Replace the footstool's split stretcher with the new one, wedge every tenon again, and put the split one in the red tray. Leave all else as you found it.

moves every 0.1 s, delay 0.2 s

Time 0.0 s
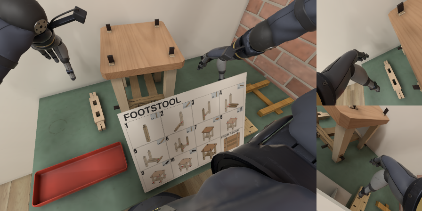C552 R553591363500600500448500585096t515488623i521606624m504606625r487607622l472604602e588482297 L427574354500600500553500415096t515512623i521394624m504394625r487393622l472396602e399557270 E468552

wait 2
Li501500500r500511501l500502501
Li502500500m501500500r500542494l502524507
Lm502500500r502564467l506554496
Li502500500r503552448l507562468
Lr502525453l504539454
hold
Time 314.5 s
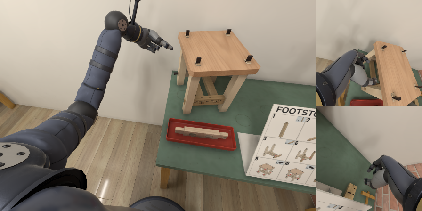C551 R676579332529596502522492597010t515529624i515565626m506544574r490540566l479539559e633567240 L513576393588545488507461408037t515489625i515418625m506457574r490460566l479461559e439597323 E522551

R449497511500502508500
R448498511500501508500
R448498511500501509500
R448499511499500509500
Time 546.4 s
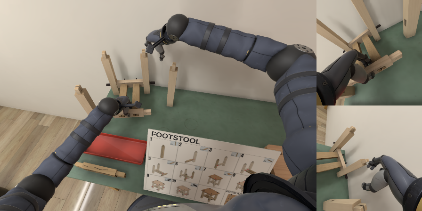C554 R500595396506596527436483575054t515512624i524581626m506581625r490540566l479539560e585556328 L465653358510600502505502400018t515471624i524438625m506438626r489458556l478458551e418613264 E486554

R498508501496517503500
R498509501496517503500
R498512501497518503500e487503503
R498514501497518503500
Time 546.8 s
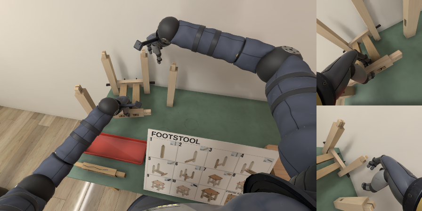C554 R499598396507598519459486590054t515512624i524581626m506581625r490540566l479539560e580558329 L465653358510600502505502400018t515471624i524438625m506438626r489458556l478458551e417613264 E486554

R497515501497518503500
R497517501497518504500
R498519502497517504500
R498522503497517504500
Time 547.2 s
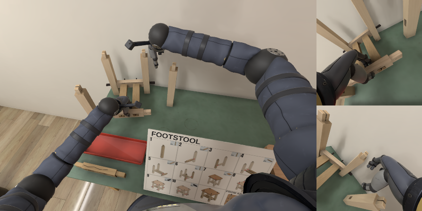C554 R498604396506599512485489598054t515512624i524581626m506581625r490540566l479539560e573560331 L465653358510600502505502400018t515471624i524438625m506438626r489458556l478458551e417613264 E486554

R498525503498518504500
R498528503499518504500
R499531504499517505500
R499534505500517505500e483515497
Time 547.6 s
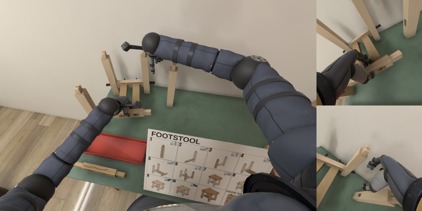C554 R497614397502600507512493599054t515512624i524581626m506581625r490540566l479539560e566566331 L465653358510600502505502400018t515471624i524438625m506438626r489458556l478458551e417613264 E486554

R500537506502518505500e482516496
R501541507504517506500e483519494
R502543508505516506500
R502539508506513505500
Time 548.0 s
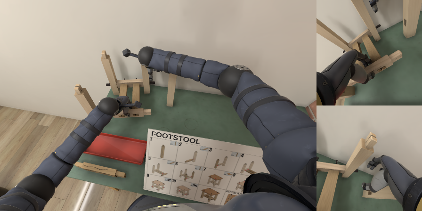C554 R497629400496600509538493592054t515512624i524581626m506581625r490540566l479539560e559572329 L465653358510600502505502400018t515471624i524438625m506438626r489458556l478458551e417613264 E486554

R502534507506510504500
R503528506506508503500
R503522505505506503500
R501512502503503502500
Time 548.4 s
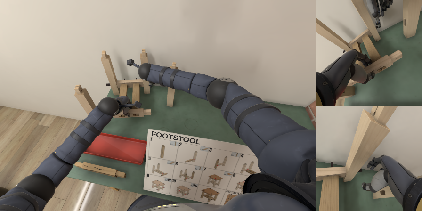C554 R498645403492598517554490583054t515512624i524581626m506581625r490540566l479539560e552581326 L465653358510600502505502400018t515471624i524438625m506438626r489458556l478458551e418613264 E486554

R500504501
hold
hold
hold
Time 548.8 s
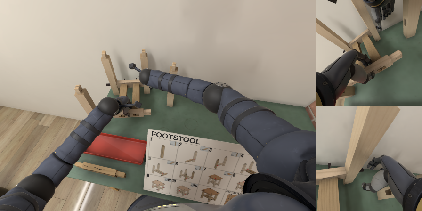C554 R498650405490597521558488581054t515512624i524581626m506581625r490540566l479539560e549584324 L465653358510600502505502400018t515471624i524438625m506438626r489458556l478458551e417613264 E486554

R500507499
R500514499
R498516499500501500500
R497512500
R495506499
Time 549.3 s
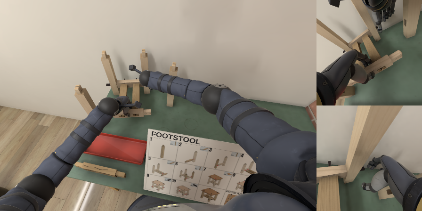C554 R498653404490597521558488581054t515512624i524581626m506581625r490540566l479539560e547586323 L465653358510600502505502400018t515471624i524438625m506438626r489458556l478458551e417613264 E486554

R496501499
R496499500
R497499500 Li498511496m499512495
R496499500
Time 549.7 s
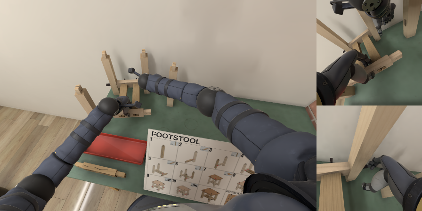C554 R496656404490597521558488580054t515512624i524581626m506581625r490540566l479539560e544587322 L465653358510600502505502400018t515471624i524438625m506438626r489458556l478458551e418613264 E486554

R496499500
R498499500
hold
hold
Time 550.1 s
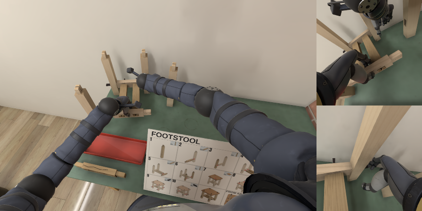C554 R495656404490597522558488580054t515512624i524581626m506581625r490540566l479539560e542587322 L465653358510600502505502400018t515471624i524438625m506438626r489458556l478458551e417613264 E486554

hold
R505498500
R509494500
R509486500e517492507
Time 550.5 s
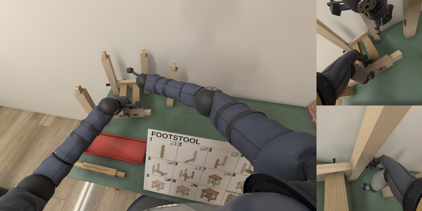C554 R495655404490597522558488580054t515512624i524581626m506581625r490540566l479539560e542587322 L465653358510600502505502400018t515471624i524438625m506438626r489458556l478458551e418613264 E486554

R505477498500499500500e519489508
R496473489499496501500
R487473479499493502500
R481470472499491503500
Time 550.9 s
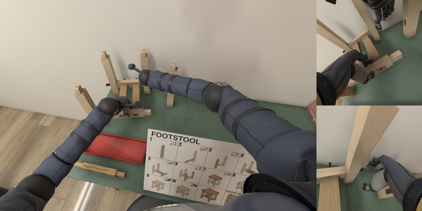C554 R498648403490597522557488581054t515512624i524581626m506581625r490540566l479539560e549584324 L465653358510600502505502400018t515471624i524438625m506438626r489458556l478458551e417613264 E486554

R481468467499490503500
R484468463500490504500 L501498501
R490468461500490505500e526493501 L501496501
R503472460501492506500e534493499 L501495501499500500500
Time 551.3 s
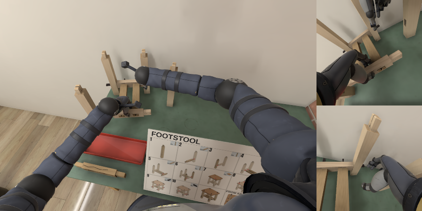C554 R490635391483597519547491588054t515512624i524581626m506581625r490540566l479539560e558582326 L465653358510600502505502400018t515471624i524438625m506438626r489458556l478458551e417613264 E486554

R516477460502494506500 L501495501
R530488463503498507500 L502496501499499501500
R541496469503501509500 L502495501
R548505475502503509500e555502476
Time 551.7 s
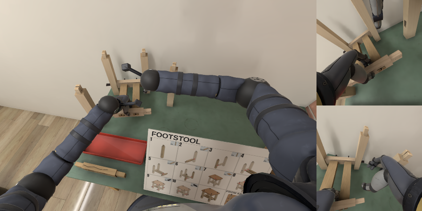C554 R492624374473594520538491592054t515512624i524581626m506581625r490540566l479539560e573580325 L465651358510600501505501400018t515471624i524438625m505438626r489458556l478458551e418612265 E486554

R550510480501505509500e553498473
R549515485500505509500e551497469
R548520492500503510500e549494466
R545525505500499512500e544490466
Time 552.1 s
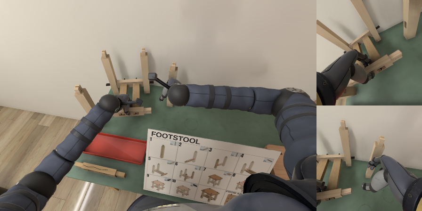C554 R512626364462589525544494589054t515512624i524581626m506581625r490540566l479539560e595581315 L465651358509600501505500400018t515471624i524437625m505438626r489458556l478458551e418612266 E486554

R539528517501495513500e535489471
R527528528502491513500
R514527534503488511500
R504521534503488509500
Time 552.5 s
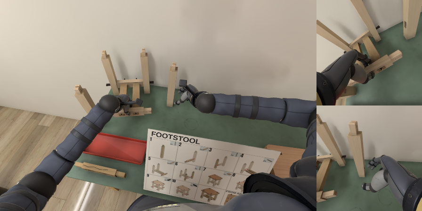C554 R529638369444580523540501592054t515512624i524581626m506581625r490540566l479539560e615577300 L465651358509600501505500400018t515471624i524437625m505438626r489458556l478458551e418612266 E486554

R499516531503490507500
R496511526503492505500
R495509520502493503500
R496505511
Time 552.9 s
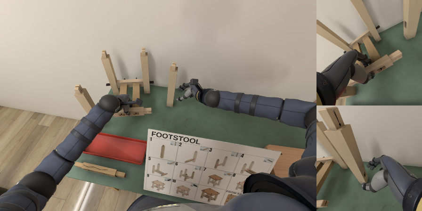C554 R530645380433573517526501596054t515512624i524581626m506581625r490540566l479539560e613579300 L465651358509600501505500400018t515471624i524437625m505438626r489458556l478458551e418612266 E486554

R499501505501499500500
hold
hold
hold
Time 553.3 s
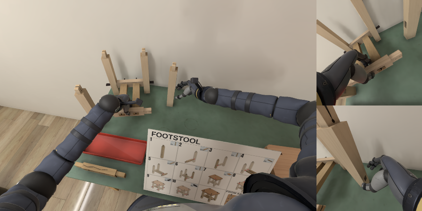C554 R529646385431571515521500598054t515512624i524581626m506581625r490540566l479539560e610580303 L465651358509600501505500400018t515471624i524437625m505438626r489458556l478458551e418612266 E486554

hold
R493506500500499501500 Lt501473490i499512496m500512494
R486511501
R485513501500498500500
R487511502
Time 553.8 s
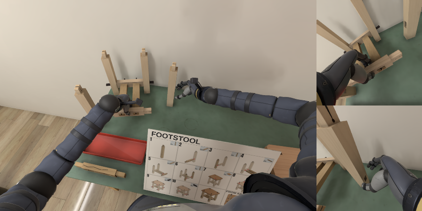C554 R528647385431571515521500598054t515512624i524581626m506581625r490540566l479539560e609581303 L465651358509600501505500400018t515471624i524437625m506438626r489458556l478458551e418612266 E486554

R489510502
R491508501
R495505500
hold
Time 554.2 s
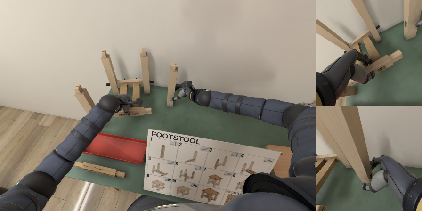C554 R522652385430571513519500598054t515512624i524581626m506581625r490540566l479539560e604586305 L465651358509600501506500400018t515471624i524438625m506438625r489458556l478458551e418612266 E486554

R500500500
hold
Rt500505500i500496500m500496500
Ri500495500m500495500
Rt500505500i500495500m500495500
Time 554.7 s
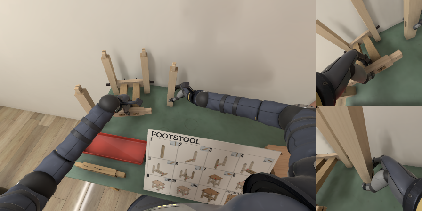C554 R521654385431571513519500598054t515512624i524581626m506581625r490540566l479539560e603587305 L465651358509600501506500400018t515471624i524438625m506438625r489458556l478458551e418612266 E486554

Rt500504500i500494500m500495500
Rt500504500i500495500m500495500
Rt500504500i500494500m500495500
Rt500504500i500494500m500495500
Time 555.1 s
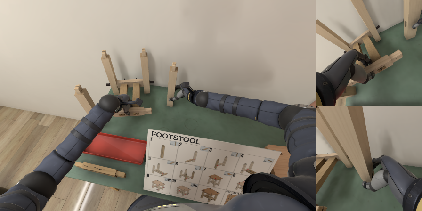C554 R521654385431571513519500598041t515518624i524574626m506574625r490540566l479539560e603587305 L465651358509600501506500400018t515471624i524438625m506438625r489458556l478458551e418612266 E486554

Rt500504500i500494500m500495500
Rt500501500i500497500m500495500
Rt500507499i500496499m500497499r500500499l500500499
Rt502521495i499490497m500492497r500500497l500500498
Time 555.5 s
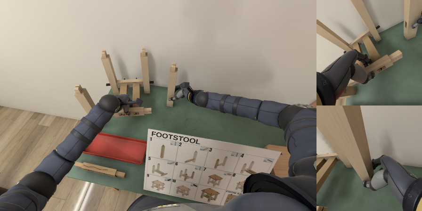C554 R521654386431571513519500598034t515521625i524569626m506570626r490540566l479539560e603587305 L465651358509600501506500400018t515471624i524438625m506438625r489458556l478458551e418612266 E486554

Rt503534489i498484495m499486494l501500497
Rt504536487i498483494m499484493r500500497
Rt504536487i497481494m499483493r500500497l501501497
Rr500500497
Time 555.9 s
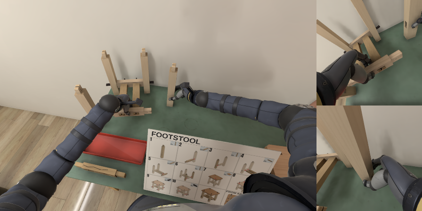C554 R521654385431571513519500598030t515523624i524568625m506569625r490540564l479539558e603587305 L465651358509600501506500400018t515471624i524438625m506438625r489458556l478458551e418612266 E486554

Rr500500497l501500498
Rr500500497l500500498
R499498499
R496491493500498500500r500501497l500500498e504492502
R491483487500496500500e508487502
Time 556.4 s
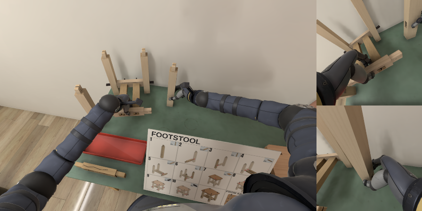C554 R521654385431571513519500598030t515523624i523568625m506568625r490540560l479539555e603587305 L465651358509600501506500400018t515471624i524438625m506438625r489458556l478458551e418612266 E486554

R485483478500494500500t503535487l500501498e508489501
R480488471500492500500e506494499
R478495467500490500500r499501499e503498498
R478501467500489500500e500501499
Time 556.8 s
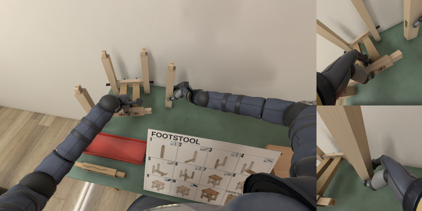C554 R517649380430571510514500599030t515523624i523568625m505568625r491541557l479540552e605583306 L465651358509600501506500400018t515471624i524438625m506438625r489458556l478458551e418612266 E486554

R478508467500488500500r499501499l500501499e498505499
R479511470500489500500e495508499
R482510480500493500500e493509500
R485506491e491508502
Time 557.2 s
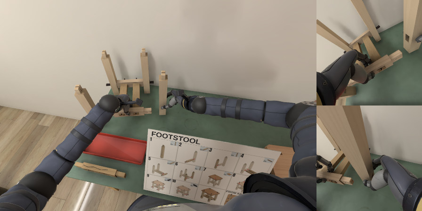C554 R508649366430571499499500600030t514523624i523568625m505568625r490542556l478541551e606584305 L465651358509600501506500400018t515471624i524438625m506438625r489458556l478458551e418612266 E486554

R492503497e494504502 Lt502473490
hold
R500499500
hold
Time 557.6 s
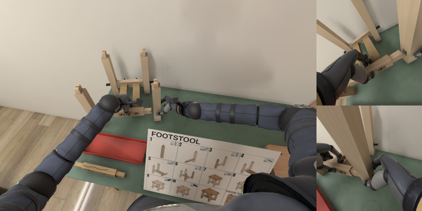C554 R502653360430571495492500600030t514523624i523568625m505568625r490542556l478542551e603587305 L465651358509600501506500400018t515471624i524438625m506438625r489458556l478458551e418612266 E486554

hold
hold
R498500501497500501500
R497500502494500501500
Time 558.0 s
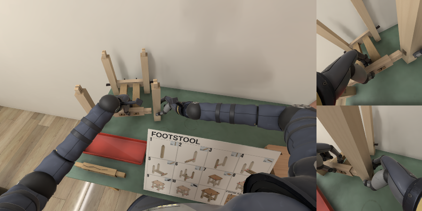C554 R501653360430571495492500600030t514523624i523568625m505568625r490542556l478542551e603587305 L465651358509600501506500400018t515471624i524438625m506438625r489458556l478458551e418612266 E486554

R498499502
hold
Rt505535487r500501500
hold
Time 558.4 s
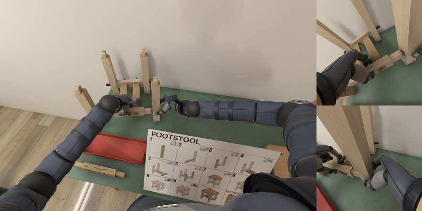C554 R500653361429570491492505600030t514523624i523568625m505568625r490542556l478542551e602585308 L465651358509600501506500400018t515471624i524438625m506438625r489458556l478458551e418612266 E486554

R500499500
hold
hold
hold
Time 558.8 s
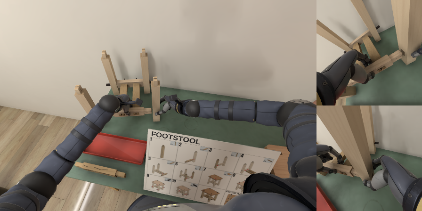C554 R500653361429570491492505600030t514523624i523568625m505568625r490543556l478542551e601585308 L465651358509600501506500400018t515471624i524438625m506438625r489458556l478458551e418612266 E486554

hold
R500500500500500501500
R498500500
R496500499
R494499499
